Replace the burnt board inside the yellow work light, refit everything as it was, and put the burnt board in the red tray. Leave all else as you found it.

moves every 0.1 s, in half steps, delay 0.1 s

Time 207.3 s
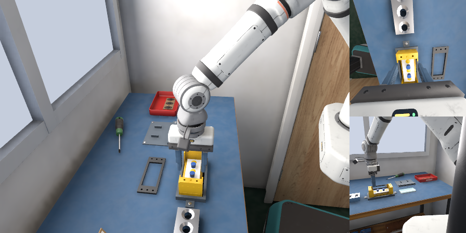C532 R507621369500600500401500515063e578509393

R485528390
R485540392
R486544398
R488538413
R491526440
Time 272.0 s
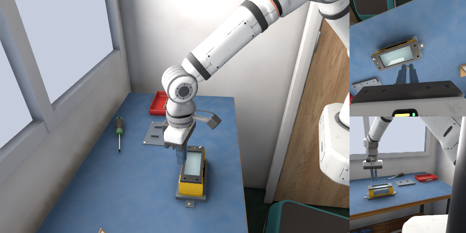C532 R502617375500600500481500402008e577509395

R503520470500458500500
R502516490500482500500
R500506498498494500500
hold
hold
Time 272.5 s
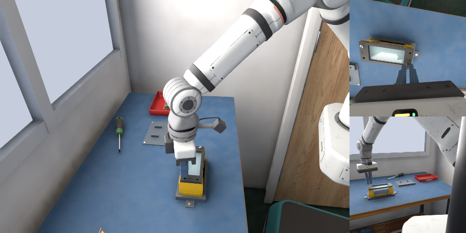C532 R502619369500600500509500400008e577511393

hold
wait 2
R502500498
R505504497
R505506497
R502508498
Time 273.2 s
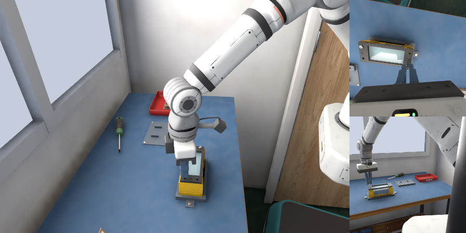C532 R503620369500600500509500400008e577511393

R500508500
R500508500
R500508500
R500508500
R500508500
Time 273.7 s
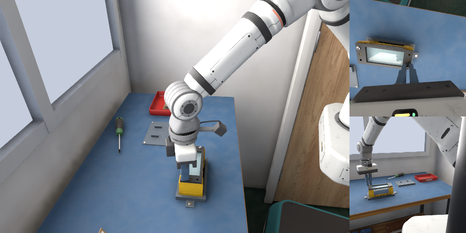C532 R503622369500600500509500400008e576512393

R500510500
R500500500
hold
hold
hold
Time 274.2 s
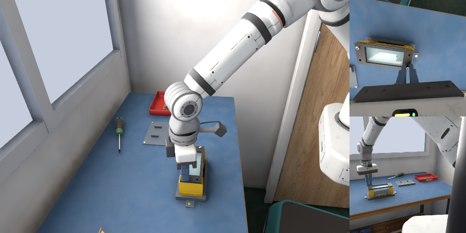C532 R503622369500600500509500400008e576512393

hold
hold
R500496500
R500494500
hold
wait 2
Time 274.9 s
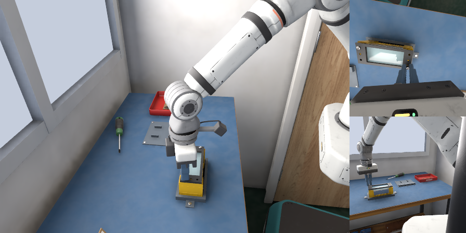C532 R503622369500600500509500400008e576512393

hold
R502502500
R502504502
R500506502
R500506500
R500508500
R502508500
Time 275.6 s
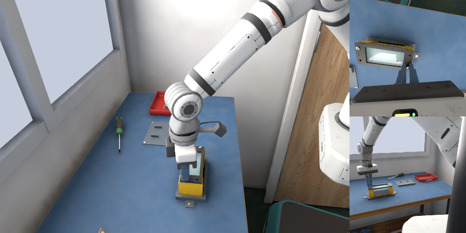C532 R503623369500600500509500400008e576512393

R500500500
hold
hold
hold
hold
hold
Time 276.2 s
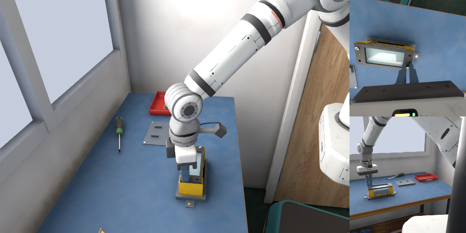C532 R503623369500600500509500400008e576512393

R500500500502550500500
R500500500502600500500
R500500500502626500500
R500500500500628500500
R500500500502628500500
